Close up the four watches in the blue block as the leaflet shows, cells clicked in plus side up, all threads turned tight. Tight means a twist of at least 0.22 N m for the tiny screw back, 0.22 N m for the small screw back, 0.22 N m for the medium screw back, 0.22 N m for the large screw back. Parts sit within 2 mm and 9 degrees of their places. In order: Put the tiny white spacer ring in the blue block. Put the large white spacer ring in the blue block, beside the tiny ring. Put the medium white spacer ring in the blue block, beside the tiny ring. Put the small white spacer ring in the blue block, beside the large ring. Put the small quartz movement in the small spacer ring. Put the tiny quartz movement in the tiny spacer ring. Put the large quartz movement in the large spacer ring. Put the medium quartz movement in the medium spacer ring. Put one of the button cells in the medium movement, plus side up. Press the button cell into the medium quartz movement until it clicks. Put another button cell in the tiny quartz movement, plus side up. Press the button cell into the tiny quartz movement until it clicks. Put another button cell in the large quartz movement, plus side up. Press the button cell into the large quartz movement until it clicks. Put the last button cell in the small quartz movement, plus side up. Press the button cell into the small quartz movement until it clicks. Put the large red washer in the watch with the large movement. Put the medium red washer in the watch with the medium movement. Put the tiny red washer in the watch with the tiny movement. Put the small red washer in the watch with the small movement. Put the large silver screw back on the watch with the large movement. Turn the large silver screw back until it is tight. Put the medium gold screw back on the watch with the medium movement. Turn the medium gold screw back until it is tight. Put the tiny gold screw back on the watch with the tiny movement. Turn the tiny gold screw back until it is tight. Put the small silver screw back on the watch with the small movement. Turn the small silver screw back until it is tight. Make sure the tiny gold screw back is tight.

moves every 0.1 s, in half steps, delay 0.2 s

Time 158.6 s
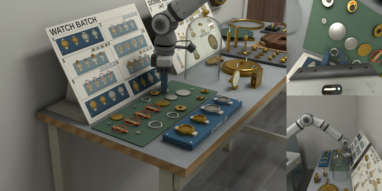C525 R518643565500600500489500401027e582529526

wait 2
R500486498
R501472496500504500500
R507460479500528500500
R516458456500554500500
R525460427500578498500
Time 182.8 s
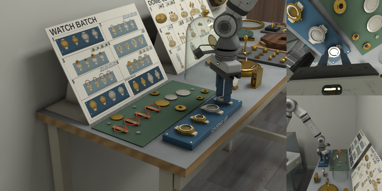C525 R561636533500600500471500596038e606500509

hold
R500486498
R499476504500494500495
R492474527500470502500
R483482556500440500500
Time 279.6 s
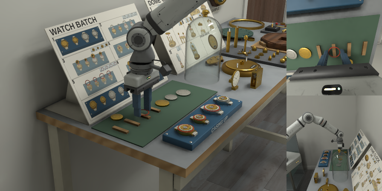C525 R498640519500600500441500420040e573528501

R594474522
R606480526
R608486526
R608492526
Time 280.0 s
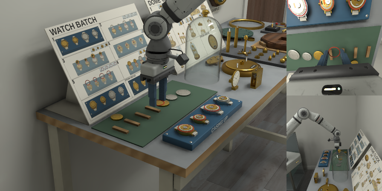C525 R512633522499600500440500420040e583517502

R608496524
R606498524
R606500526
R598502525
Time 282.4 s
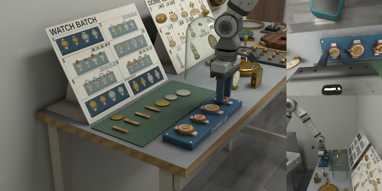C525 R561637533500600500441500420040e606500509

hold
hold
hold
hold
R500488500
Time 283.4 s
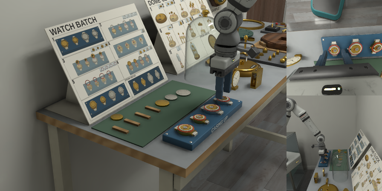C525 R560633534500600501445500416052e608499508

R426506571500432500500
R426512571500432500500
R431520564500434500500
R441526555500436502500
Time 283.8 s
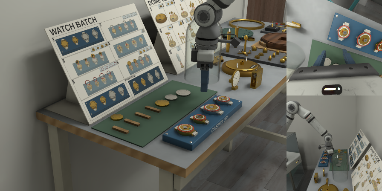C525 R546632547500600500485500401056e601505515

R459530537500446502500
R477526523502456502500
R491514511502474502500
R496504503
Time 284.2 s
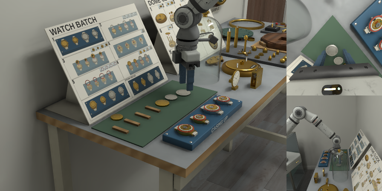C525 R534637559500600499529499404056e592516522

R500500500500500500500
hold
hold
R500510498
R500522498
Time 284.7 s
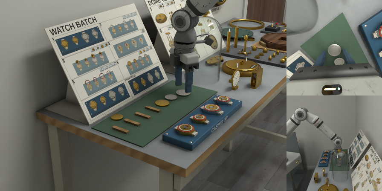C525 R533639560500600500540500408056e591517523

R502524500
R502514500
R502506500
hold
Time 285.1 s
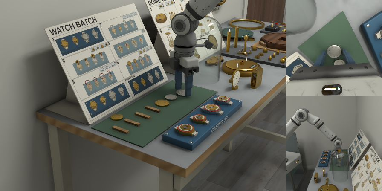C525 R533642560500600500540500408056e590519524

hold
R500498500500500500460
R500498500500500500460
R500500500500500500460
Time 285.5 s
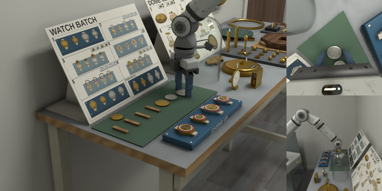C525 R533644560500600500540500408056e589519524

R500500500500500500490
R500500500500500500490
R500500500500500500490
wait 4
R500488500
R500474498500494500500
R506458487500468500500
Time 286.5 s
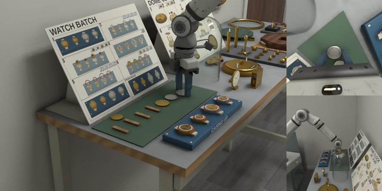C525 R533643560500600500540500408048e589519524

R512450469500436500500
R521450446500408500500
R532458425500392500500
R537470414498386500500
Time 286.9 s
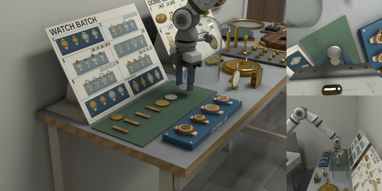C525 R534636557500600500560500420048e593514521

R538478410498384500500
R538488408498384500500
R538494408498384500500
R535498416498388500500
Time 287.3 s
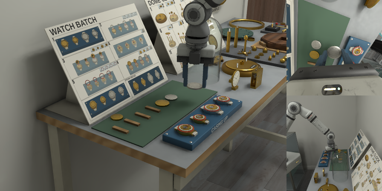C525 R541629540500600501599500487048e600505510

R530502425498394500500
R523506444498408500500
R515508462498426500500
R508506481498458500500
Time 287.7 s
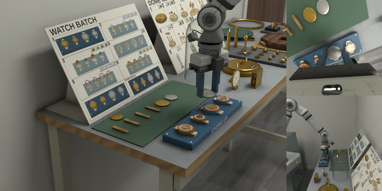C525 R548629522500600500578500562048e604499502

R503502492500484500500
hold
hold
R500510502
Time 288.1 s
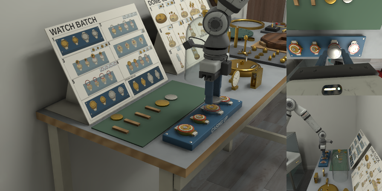C525 R550630517500600500552500585048e605499499

R498518502
R498520502
R498516500
R502512500
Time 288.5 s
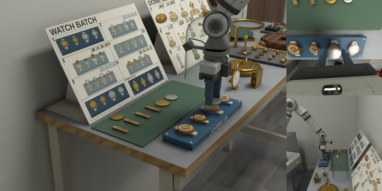C525 R550632517500600500552500585048e604499500

R502510500
R500508500
R500506500
R500504500
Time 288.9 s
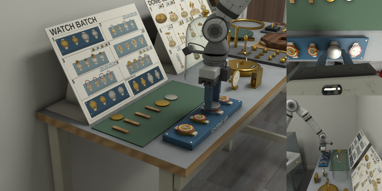C525 R549635517500600500552500585048e602501500

hold
hold
R500502500500546500500
R500502500500592500500
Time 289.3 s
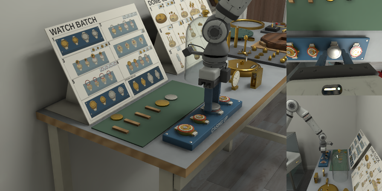C525 R549636517500600500552500585048e601501500

R500502500500614500500
R500502500502616500500
R500502500502618500500
R500502500500618500500
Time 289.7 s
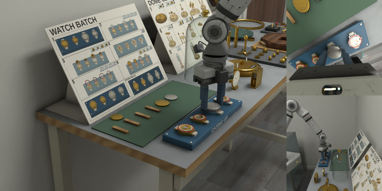C525 R550636517500600500592500540047e601501501

R500502500500616500500
R500502500500616500500
R500502500500616498500
R500502500500618498500
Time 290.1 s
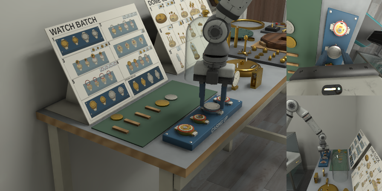C525 R550636517500600500591500459048e601501501

R500502500500618498500
R500502500500616500500
R500502500502616500500
R500502500502618500500
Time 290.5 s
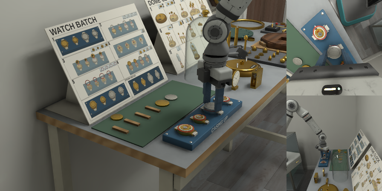C525 R550636517500600500532500405048e601501501

R500502500502618498500
R500502500500616498500
R500502500502616500500
R500502500502616500500
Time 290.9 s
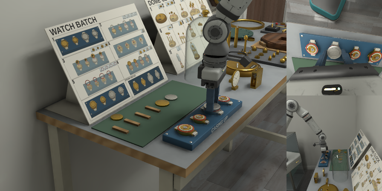C525 R550636517500600500451500413048e601501501

R500502500502616498500
R500502500500616498500
R500502500500616498500
R500502500500616500500
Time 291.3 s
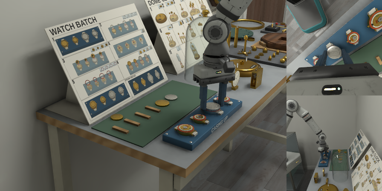C525 R550636517500600500403500477048e601501500

R500502500500616498500
R500502500500616498500
R500502500502616498500
R500502500502616500500
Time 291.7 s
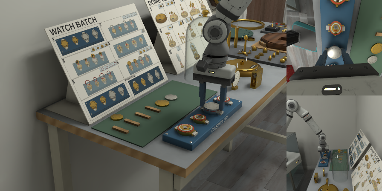C525 R549636517500600500417500556048e601501501

R500502500500616500500
R500502500500608500500
R500502500500570500500
R500502500500528500500
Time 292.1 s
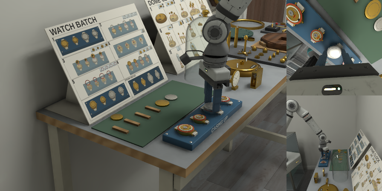C525 R549636517500600500485500599048e601501501

hold
hold
R500502500500500500510
R500502500500500500508
hold
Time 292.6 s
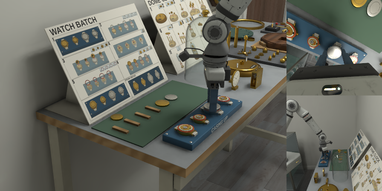C525 R549636517500600500506500600047e601501501

hold
R500498500500496500500
R500498500500482500500
R500498500500464500500
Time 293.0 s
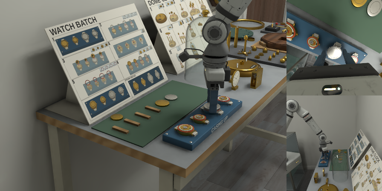C525 R549636517500600500507500600055e601501501

R502500500500432500500
R502500500500402500500
R500500500500388500500
R500500500498384500500
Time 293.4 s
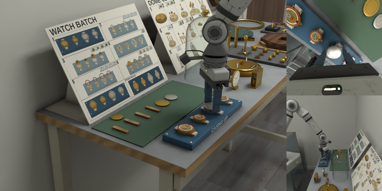C525 R550636517500600500471500596056e601501501

R500500500498384500500
R500500500498384500500
R500500500500384502500
R500500500500384502500
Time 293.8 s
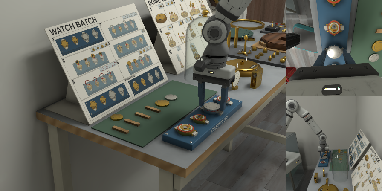C525 R550636517500600500410500543056e601501501

R500498500500384500500
R500498500498384500500
R500500500498384500500
R500500500500384500500
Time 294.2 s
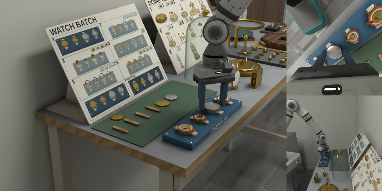C525 R549636517500600500407500462056e601501501

R500500500500384500500
R500500500500384500500
R502500500498384500500
R500500500498384500500
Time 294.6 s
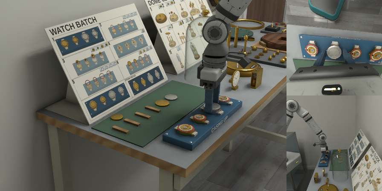C525 R549636517500600500456500410056e601501501

R500500500500384500500
R500500500500390500500
R500498498500430500500
R500498500500472500500
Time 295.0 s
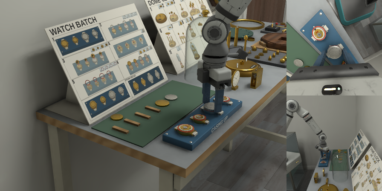C525 R550636517500600500546500411056e601501501

hold
R500500500500500500460
R500500500500502500460
R500500500500502500460
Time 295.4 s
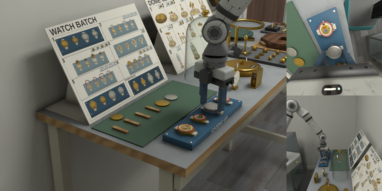C525 R550636517500600500564500423055e601501500

R500500500500500500460
R500500500500500500490
R500500500500500500490
R500500500500508500490
R500500500500544500500
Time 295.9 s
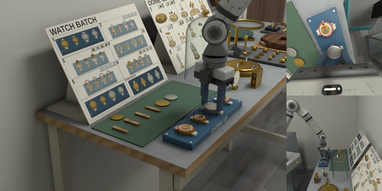C525 R550636517500600500564500423048e601501500

R500500500500582500500
R500500500502604500500
R500500500502608500500
R500500500502608500500
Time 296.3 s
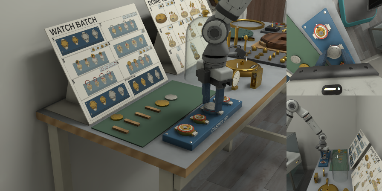C525 R550636517500600500547500412047e601501501

R500500500502608500500
R500500500502608500500
R500500500502608500500
R500500500502608500500
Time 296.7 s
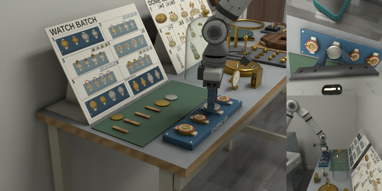C525 R550636517500600500463500407047e601501501

R500500500502608498500
R500500500500608498500
R500500500500610498500
R500500500502610498500
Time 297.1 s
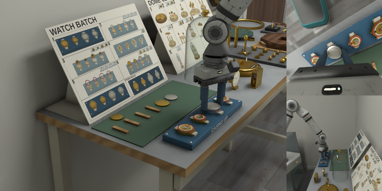C525 R550636517499600500409500460047e601501501

R500500500502608498500
R500500500500608500500
R500500500500608500500
R500500500500610500500
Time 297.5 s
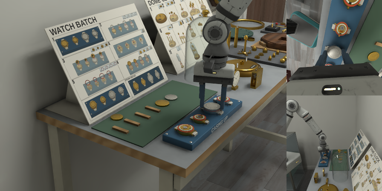C525 R550636517500600500404500527047e601501500

R500500500500608498500
R500500500500608500500
R500500500502602500500
R500500500502566500500
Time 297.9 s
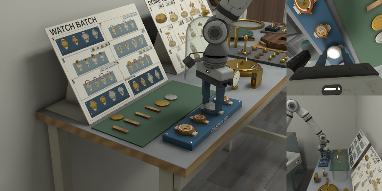C525 R550636517500600500459500591047e601501501

R500500500500526500500
hold
hold
R500498500500500500510
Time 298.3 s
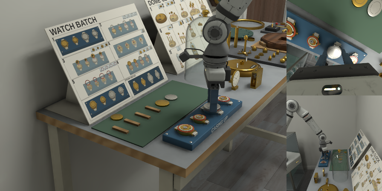C525 R550636517500600500506500600047e601501501

R500498500500500500508
hold
hold
R500500500500492500500
R500500500500456500500
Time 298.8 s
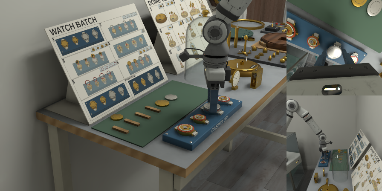C525 R550636517500600500506500600056e601501501

R500500500500416500500
R500500500500394500500
R500500500500390500500
R500500500500390500500
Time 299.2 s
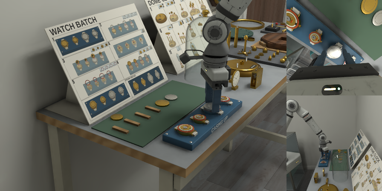C525 R550636517500600500476500597055e601501501

R500500500498390500500
R500500500498390500500
R500500500498390500500
R500500500500390500500
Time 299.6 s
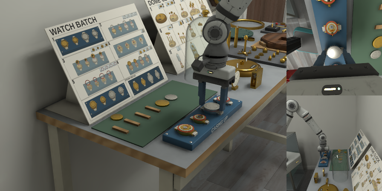C525 R550636517500600500414500552055e601501500

R500500500500390500500
R500500500498390500500
R500498500498390500500
R500498500498390500500
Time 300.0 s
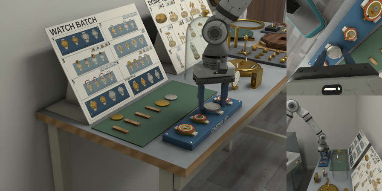C525 R549636517500600501403500475055e601501500

R502500500500390502500
R500500500500390502500
R500500500500390500500
R500500500500390500500
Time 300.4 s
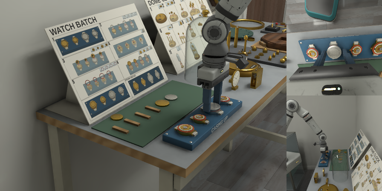C525 R549636517500600500449500414055e601501501

R500500500498398500500
R500498500500434500500
R500500500500474500500
hold
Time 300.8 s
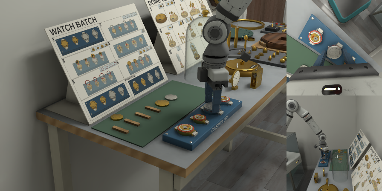C525 R550636517500600500524500403055e601501501

R502500500500500500460
R500498500500500500460
R500498500500500500460
R500500500500500500460
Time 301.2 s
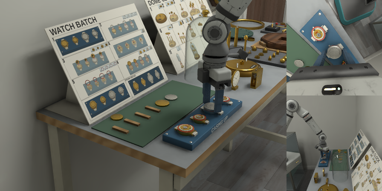C525 R549636517500600500535500406055e601501501

R500500500500508500490
R500500500500544500490
R500500500500582500490
R500500500502602500500
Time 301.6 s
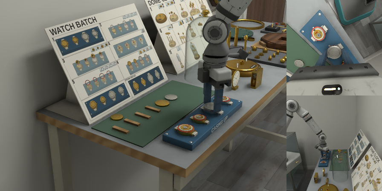C525 R550636517500600500533500406048e601501501

R500500500502606498500
R500500500502608498500
R500500500502608500500
R500500500502608500500
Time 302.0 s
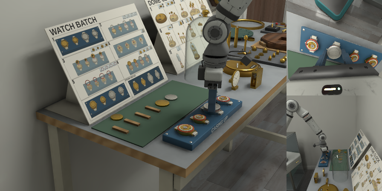C525 R550636517500600500469500405048e601501501

R500500500502608500500
R500500500500608498500
R500500500500606498500
R500500500500606498500
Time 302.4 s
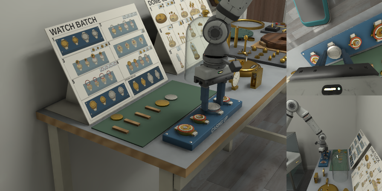C525 R550636517499600500416500446048e601501501

R500500500502608498500
R500500500502608498500
R500500500500608498500
R500500500500608500500
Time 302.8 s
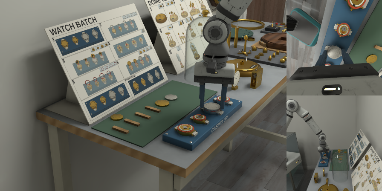C525 R550636517499600500404499529048e601501501

R500500502500604500500
R500500502500578500500
R500500500500548500500
R500500500500524500500
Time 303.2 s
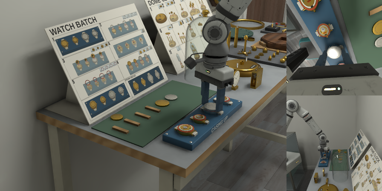C525 R549636517500600500442500582048e601501501

hold
hold
R500498500502514500500
R500498500502526500500
